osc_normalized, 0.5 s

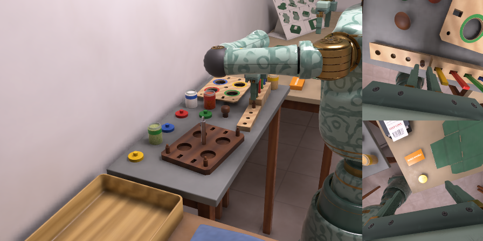R 382 -401 224, 0 0 -100, 14 -99 0, 110. L 404 96 72, 0 0 -100, 34 -94 0, 20. Base. Camera -338 1256 705, 62 -63 -47, -73 -68 -5

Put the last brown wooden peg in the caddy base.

[0.000, 0.000, 0.000, 0.000, 0.000, 0.000, -1.00, 0.005, 0.003, -0.204, 0.000, 0.000, 0.000, 0.64, 0.000, 0.000, 0.000]
